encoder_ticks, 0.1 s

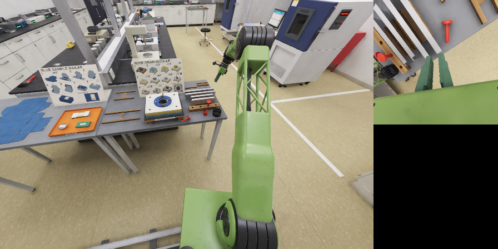R joints 2 54 64 21 69 -94, 1050 43 126, -10 34 -94, 98 -10 -14, 14. Torso joints 586. Base. Head 5 49. Camera 18 202 704, 66 6 -75, 9 -100 0
2072,2666,2778,2284,2838,984,14,586,0,0,2048,2107,2602

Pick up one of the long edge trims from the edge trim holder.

2086,2682,2763,2341,2876,1177,14,586,0,0,2048,2107,2602
